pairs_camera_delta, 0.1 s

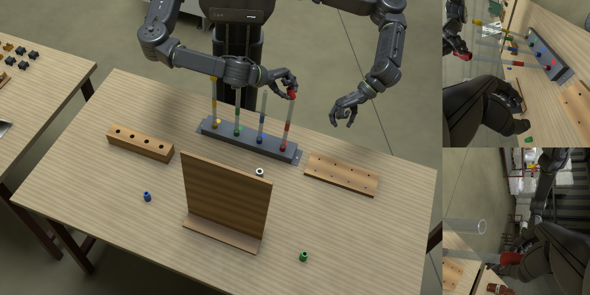R 212 -168 1281, 67 66 35, 58 -75 31, 18, tips 12 23 104, 19 53 105, 5 53 105, -9 35 47, -18 35 43. L 389 -77 1343, -7 92 38, 99 11 -7, 28, tips 13 -19 105, 20 -60 105, 5 -60 106, -8 -34 56, -18 -33 50. Base. Camera 1287, 0 -57 -82

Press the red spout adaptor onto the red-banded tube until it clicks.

R: position x=+1 y=+3 z=+5 grip=-15 thumb thumb_x=+1 thumb_y=+10 thumb_z=-2 index index_x=+0 index_y=-4 index_z=-1 middle middle_x=+0 middle_y=-5 middle_z=-2 ring ring_x=+0 ring_y=+0 ring_z=+0 little little_x=+0 little_y=+0 little_z=+0 | L: position x=+0 y=+0 z=+0 grip=-1 thumb thumb_x=+0 thumb_y=+0 thumb_z=+0 index index_x=+0 index_y=+0 index_z=+0 ring ring_x=+0 ring_y=+0 ring_z=+0 little little_x=+0 little_y=+1 little_z=-1 | base forward=+0 left=+0 turn_left=+0.0
